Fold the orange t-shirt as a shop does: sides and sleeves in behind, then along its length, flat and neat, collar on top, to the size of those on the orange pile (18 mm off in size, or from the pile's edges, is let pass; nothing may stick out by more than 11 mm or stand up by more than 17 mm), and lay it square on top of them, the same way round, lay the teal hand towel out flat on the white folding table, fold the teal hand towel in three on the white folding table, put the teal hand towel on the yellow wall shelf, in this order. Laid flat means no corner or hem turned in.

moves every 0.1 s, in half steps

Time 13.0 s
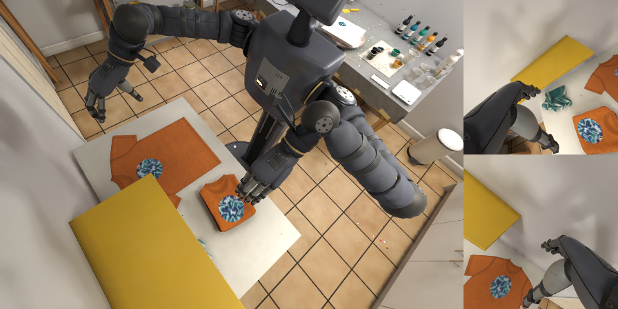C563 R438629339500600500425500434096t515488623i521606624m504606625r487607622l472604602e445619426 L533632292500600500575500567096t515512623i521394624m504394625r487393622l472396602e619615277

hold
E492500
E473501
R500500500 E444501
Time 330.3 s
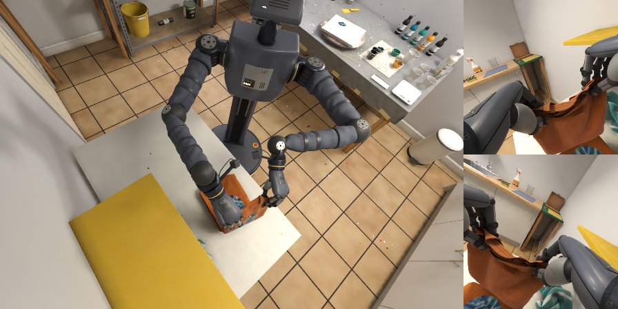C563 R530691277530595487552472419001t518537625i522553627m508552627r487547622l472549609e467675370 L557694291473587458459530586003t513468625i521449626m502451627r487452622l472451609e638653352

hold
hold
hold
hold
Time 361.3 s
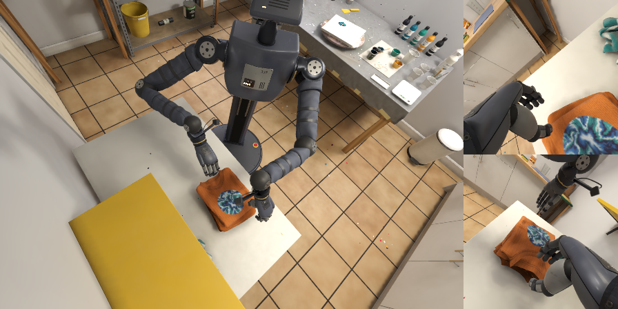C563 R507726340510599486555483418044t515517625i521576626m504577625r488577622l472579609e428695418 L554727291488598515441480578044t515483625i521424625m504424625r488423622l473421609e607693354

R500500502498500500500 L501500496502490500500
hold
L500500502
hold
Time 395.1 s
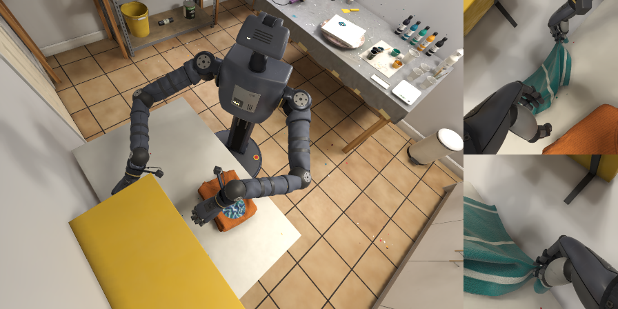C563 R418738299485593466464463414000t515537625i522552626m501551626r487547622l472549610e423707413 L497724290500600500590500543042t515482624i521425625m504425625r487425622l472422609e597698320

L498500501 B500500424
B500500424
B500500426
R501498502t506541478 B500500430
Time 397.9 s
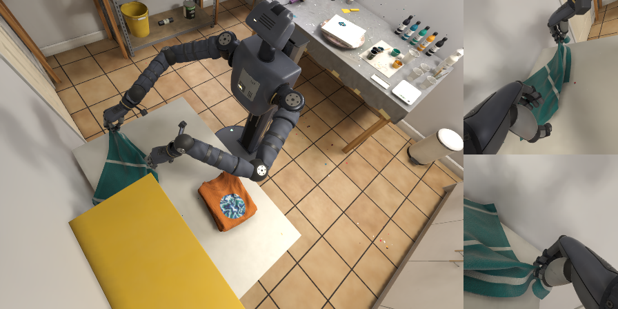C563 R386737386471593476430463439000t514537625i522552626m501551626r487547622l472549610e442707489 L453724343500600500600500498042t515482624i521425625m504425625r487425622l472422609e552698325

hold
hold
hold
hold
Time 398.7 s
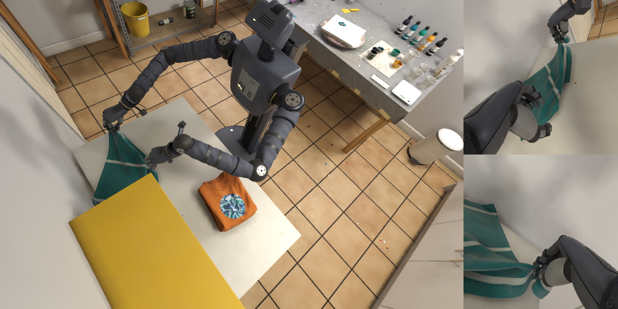C563 R386736386472593476430463439000t514537625i522552626m501551626r487547622l472549610e442706489 L452722343500600500600500498042t515482624i521425625m504425625r487425622l472422609e552697325

R502466501e500466500 L500466500e500466500
R502458501e500462500 L502460501e500462500
R500450500e498456499 L502450501e498456499
R500450500e498456499 L500450500e498456499
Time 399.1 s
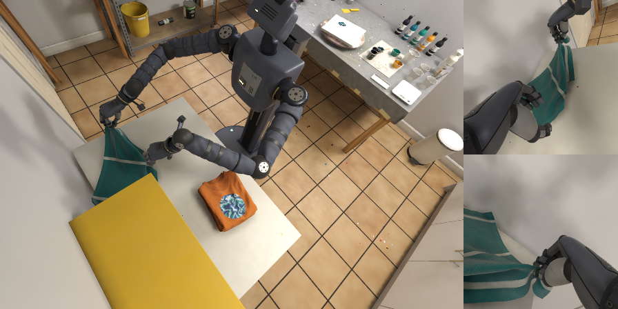C563 R386726386472593476430463439000t514537625i522552626m501551626r487547622l472549610e442697489 L453713343500600500600500498042t515482624i521425625m504425625r487425622l472422609e552689325

R500456500e500458500 L500456500e500458500
R500460500e500460500 L500460500e500460500
R500462500e500462500 L500464500e500462500
R500460500e500462500 L500462500e500462500
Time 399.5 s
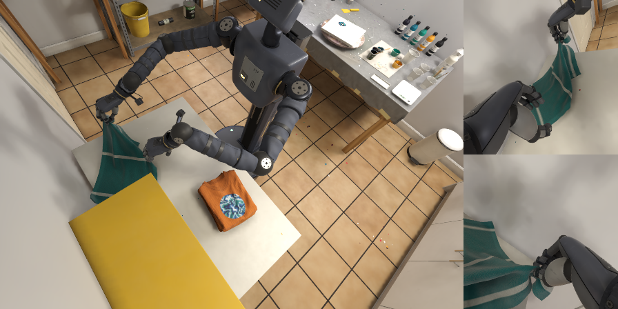C563 R386718386472593476430463439000t514537625i522552626m501551626r487547622l472549610e441688489 L453704343500600500600500498042t515482624i521425625m504425625r487425622l472422609e551680325

R500460500e500462500 L500460500e500462500
R503462500e500462500 L502462501e500464500
R502464501e500462500 L502464501e500464500
R500460500e500462500 L500462500e500462500
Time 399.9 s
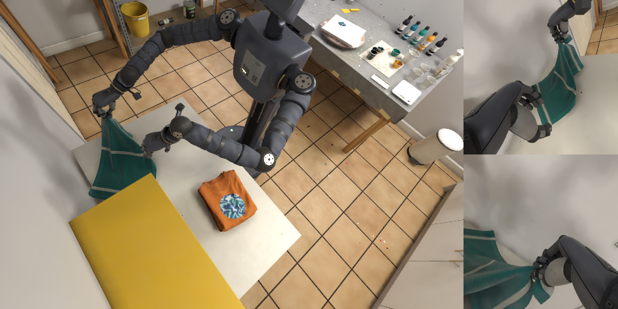C563 R386709386472593476430463439000t514537625i522552626m501551626r487547622l472549610e441680489 L453696343500600500600500498042t515482624i521425625m504425625r487425622l472422609e551671325

R500462500e500462500 L500462500e500462500
R500460500e500462500 L500462500e500462500
R500464500e500462500 L500464500e500462500
R500464500e500464500 L500464500e500462500
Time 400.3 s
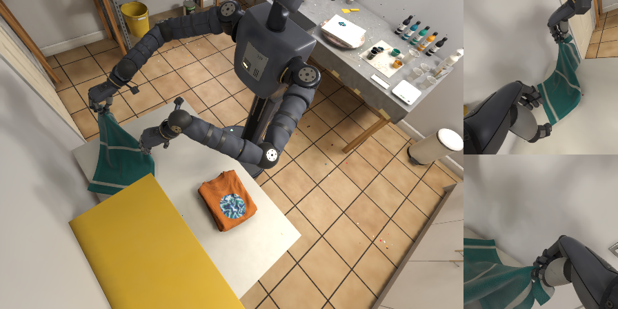C563 R386701386472593476430463439000t514537625i522552626m501551626r487547622l472549610e441672489 L452688343500600500600500498042t515482624i521425625m504425625r487425622l472422609e551663325

R500464500e500464500 L500462500e500464500
R502462501e500464500 L501462498e500464500
R502462501e500464500 L502464501e502464501
R500462500e500462500 L502462501e500462500
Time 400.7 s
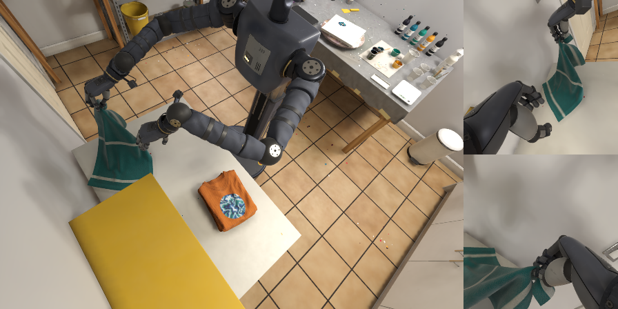C563 R386693386472593476430463439000t514537625i522552626m501551626r487547622l472549610e442664489 L453679343500600500600500498042t515482624i521425625m504425625r487425622l472422609e551655325

R500464500e500462500 L500464500e500464500
R500472500e503466500 L500472500e502468501
R500484500e503476500 L500484500e503478500
L502494501
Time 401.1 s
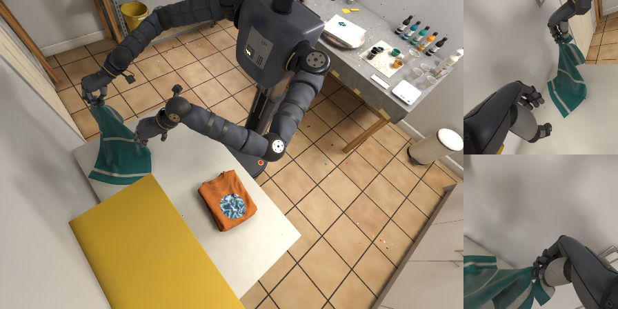C563 R386688386472593476430463439000t514537625i522552626m501551626r487547622l472549610e442657489 L453674343500600500600500498042t515482624i521425625m504425625r487425622l472422609e552648325

hold
R500498500
hold
hold
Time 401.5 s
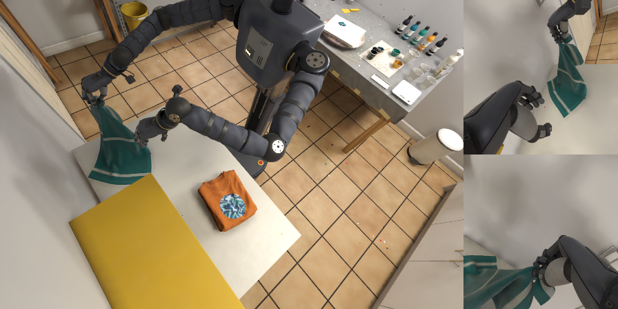C563 R386688386472593476430463439000t514537625i522552626m501551626r487547622l472549610e442657489 L453675343500600500600500498042t515482624i521425625m504425625r487425622l472422609e552648325

hold
R506492499 L507500498503498503500
R511484499499498502500 L516504493505496507500
R518472497497496503500 L531510487510492510500
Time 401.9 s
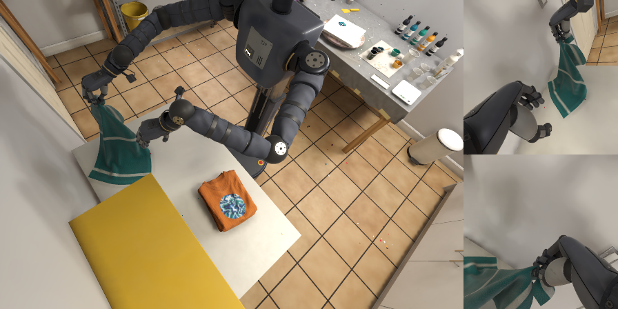C563 R387686386471592475431462439000t514537625i522552626m501551626r487547622l472549610e442656490 L455675342497600502600503500042t515482624i521425625m504425625r487425622l472422609e554649324

R528462494495496503500 L547512484514486514500
R536452494493494505500 L556516482516484518500
R541446495494494508500 L562518481519482521500
R541446495494494508500 L562520481521482522500
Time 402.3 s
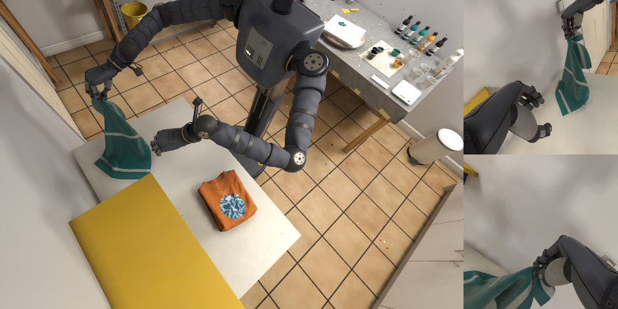C563 R395675384468590470435456438000t514537625i522552626m501551626r487547622l472549610e441655492 L466679338482597514598516514042t515482624i521425625m504425625r487425622l472422609e572657321

R542448493493492505500 L557522484521482522500
R541448495493492505500 L554522488519482521500
R539448496492494506500 L552522491519480521500
R539450496492494506500 L547524497521480522500
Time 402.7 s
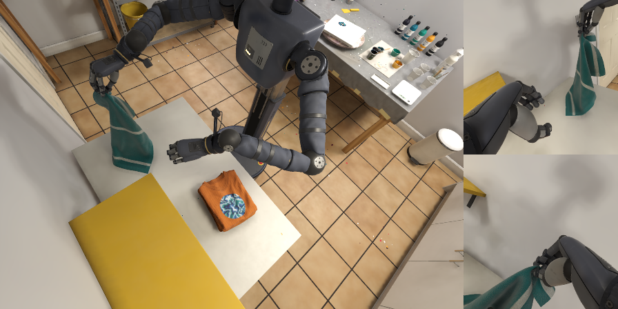C563 R403664382466586463441450437000t514537625i522553626m501551626r487547622l472549610e441654494 L477683336463590524591529531042t515482624i521425625m504425625r487425622l472422609e593663321

R542452496492492506500e496486507 L541524500521482522500
R542454496493492505500 L536524506521482522500
R541454497493494505500 L532524511521482522500
R541452497493494505500 L529524516521482522500
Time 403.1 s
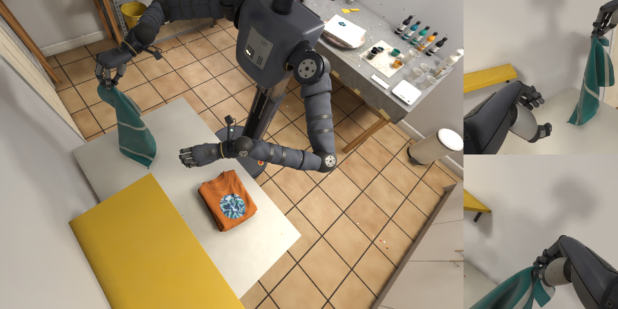C563 R413654381464583457446444437000t515537625i522553626m501551626r487547622l472549610e441651495 L484688338445578531579537548042t515482624i521425625m504425625r487425622l472422609e608668327

R541454497493494505500 L524524517518482522500
R541456497493494505500 L522526521518482522500
R542456499493494505500 L522526521521482522500
R542456499493494505500 L522526521521480522500
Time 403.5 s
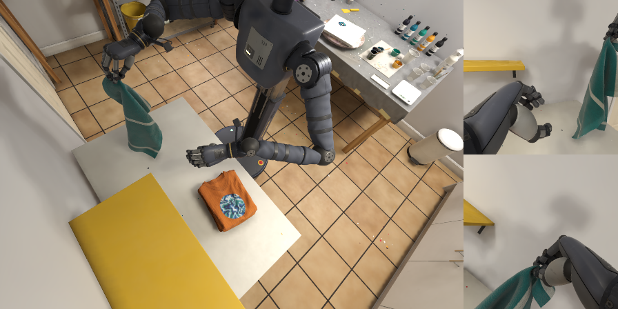C563 R422644380463579451451439438000t515537625i522553626m501551626r487547622l472549610e440650495 L489693342429562533565541564042t515482624i521425625m504425625r487425622l472422609e618681340

R542458499493494505500 L522528521521480522500
R544460500493494505500 L521528522521482522500
R544460500493496505500e495488493 L521526522519482521500
R544458500493496505500 L518528522519480521500
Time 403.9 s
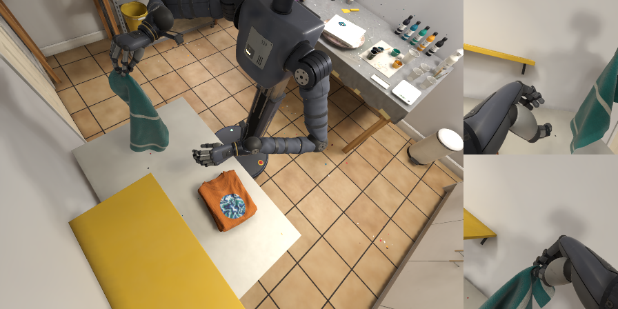C563 R431635380462575446456434439000t515538625i522553626m501551626r487547622l472549610e439648493 L493698346416545530548539579042t515482624i521425625m504425625r487425622l472422609e623695363

R542460499493494505500 L517528524521480522500
R538466500493494505500 L515526523518482520500
R533472501495496503500 L510522519514486517500
R524480499496498502500 L506514515510490513500
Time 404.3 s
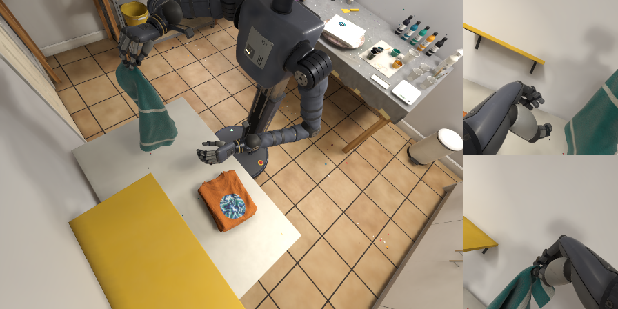C563 R439628380461571442460430441000t515538625i522553627m501551626r487547622l472549610e439646490 L495703351407528523533534588042t515482624i521425625m504425625r487425622l472422609e623702386

R516488500496498502500 L504510508506494508500
hold
R503498500
hold
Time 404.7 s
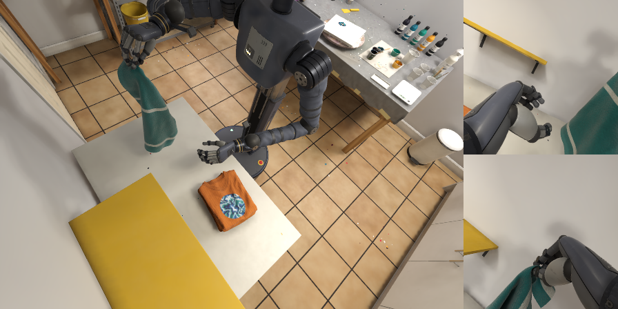C563 R440627380461570441461429441000t515538625i522553627m501551626r487547622l472549610e439646490 L496703351406526522530533589042t515482624i521425625m504425625r487425622l472422609e622703391

hold
R500500500
hold
hold
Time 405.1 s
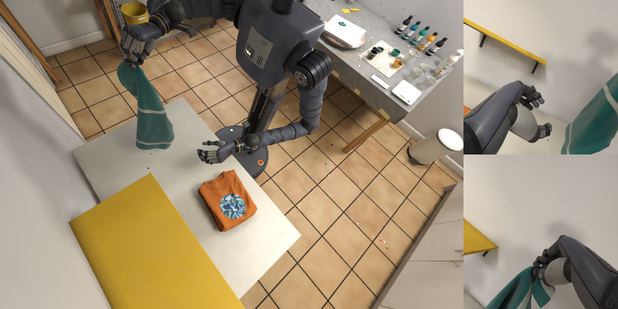C563 R440627380461570441461429441000t515538625i522553627m501551626r487547622l472549610e439646490 L496703351406526522530533589042t515482624i521425625m504425625r487425622l472422609e622703391

hold
hold
hold
hold
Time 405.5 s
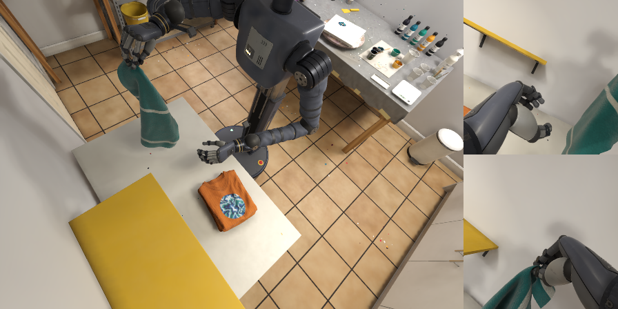C563 R440627380461570441461429441000t515538625i522553627m501551626r487547622l472549610e439646490 L496703351406526522530533589042t515482624i521425625m504425625r487425622l472422609e622703391

hold
hold
hold
hold
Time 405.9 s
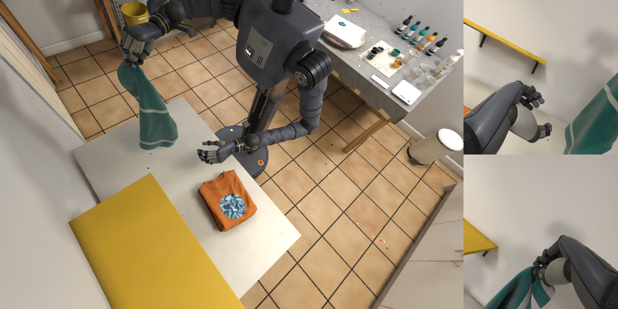C563 R440627380461570441461429441000t515538625i522553627m501551626r487547622l472549610e438646490 L496703351406526522530533589042t515482624i521425625m504425625r487425622l472422609e622703391

hold
hold
hold
hold
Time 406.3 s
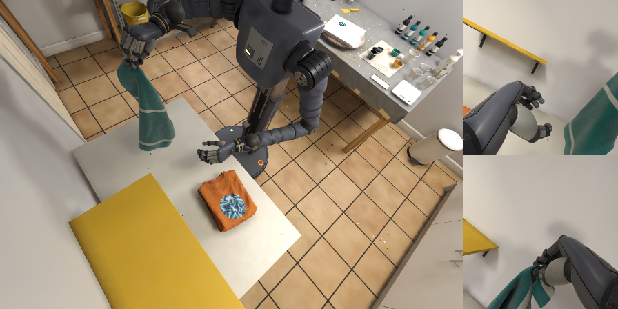C563 R440627380461570441461429441000t515538625i522553627m501551626r487547622l472549610e438646490 L496703351406526522530533589042t515482624i521425625m504425625r487425622l472422609e622703391

hold
hold
hold
hold
